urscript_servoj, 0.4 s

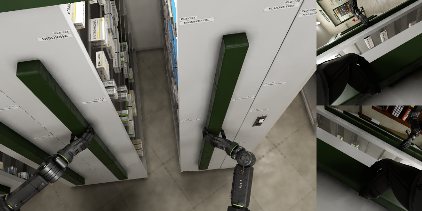R joints 35 59 -7 66 -62 63 36, 618 -478 1026, 96 1 -29, -1 100 0, 60, tips 13 9 105, 17 81 104, 3 81 105, -11 81 102, -24 88 85. L joints 101 46 -78 106 62 -38 -40, 619 80 1220, 96 0 -29, 0 100 0, 56, tips 13 -4 104, 18 -72 105, 4 -73 105, -11 -73 102, -23 -76 91. Torso joints 688. Camera 161 -265 2375, 42 2 -91, -11 -99 -7
servoj([0.6133, 1.0230, -0.1262, 1.1462, -1.0801, 1.0988, 0.6249]) # right
rq_move(66) # right
set_thumb([0.013, 0.009, 0.105]) # right
set_index([0.017, 0.081, 0.104]) # right
set_middle([0.003, 0.081, 0.105]) # right
set_ring([-0.011, 0.081, 0.102]) # right
set_little([-0.024, 0.088, 0.085]) # right
servoj([1.7542, 0.7956, -1.3653, 1.8470, 1.0843, -0.6687, -0.6997]) # left
rq_move(78) # left
set_thumb([0.013, -0.004, 0.104]) # left
set_index([0.018, -0.072, 0.105]) # left
set_middle([0.004, -0.073, 0.105]) # left
set_ring([-0.011, -0.073, 0.102]) # left
set_little([-0.023, -0.076, 0.091]) # left
set_torso([0.688])

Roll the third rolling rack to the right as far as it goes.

servoj([0.4382, 1.0796, -0.0190, 1.2473, -1.0023, 1.0553, 0.6530]) # right
rq_move(22) # right
set_thumb([0.013, -0.001, 0.104]) # right
set_index([0.017, 0.086, 0.105]) # right
set_middle([0.003, 0.090, 0.105]) # right
set_ring([-0.011, 0.089, 0.102]) # right
set_little([-0.024, 0.088, 0.086]) # right
servoj([1.7460, 0.6705, -1.3583, 1.8129, 0.9749, -0.7220, -0.5924]) # left
rq_move(125) # left
set_thumb([0.015, -0.047, 0.093]) # left
set_index([0.017, -0.052, 0.102]) # left
set_middle([0.004, -0.062, 0.103]) # left
set_ring([-0.010, -0.067, 0.102]) # left
set_little([-0.023, -0.070, 0.092]) # left
